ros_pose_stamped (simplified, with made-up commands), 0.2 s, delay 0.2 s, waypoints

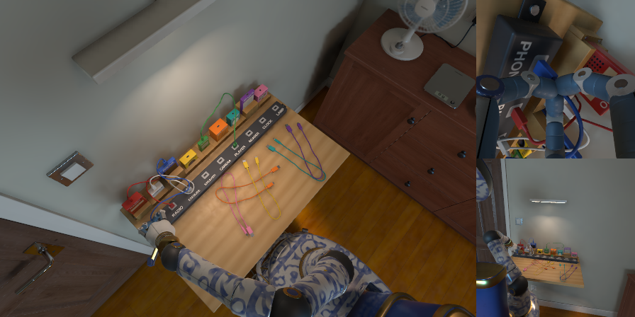R 605 297 62, 70 -4 -71, 71 -4 70, 0, tips 0 -6 132, 8 3 134, -8 3 135. Base. Camera 271 229 1052, 26 -29 -92, -73 -68 0
pose: {position: {x: 0.6051, y: 0.2973, z: 0.0624}, orientation: {x: 0.672, y: 0.636, z: 0.261, w: 0.275}}
gripper: {position: 0.0000}
thumb: {thumb_x: 0.0000, thumb_y: -0.0060, thumb_z: 0.1322}
index: {index_x: 0.0079, index_y: 0.0032, index_z: 0.1345}
middle: {middle_x: -0.0077, middle_y: 0.0034, middle_z: 0.1346}
base: {forward: 0.0000, left: 0.0000, turn_left: 0.000}

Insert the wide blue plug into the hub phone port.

pose: {position: {x: 0.6064, y: 0.2958, z: 0.0604}, orientation: {x: 0.670, y: 0.636, z: 0.263, w: 0.278}}
gripper: {position: 0.0134}
thumb: {thumb_x: 0.0000, thumb_y: -0.0226, thumb_z: 0.1321}
index: {index_x: 0.0184, index_y: 0.0107, index_z: 0.1309}
middle: {middle_x: -0.0182, middle_y: 0.0108, middle_z: 0.1310}
base: {forward: 0.0001, left: 0.0005, turn_left: 0.000}
